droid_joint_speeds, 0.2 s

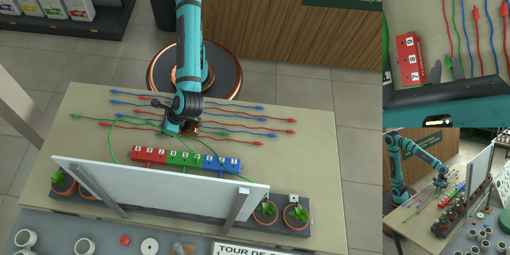R joints -9 1 114 -32 71 -72, 636 -21 47, 3 -50 -87, -100 -6 0, 25. Camera 1138 201 1023, -48 -10 -87, -17 99 -2

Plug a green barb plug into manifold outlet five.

[0.00, 0.07, 0.10, -0.05, -0.17, 0.03, 0.78]
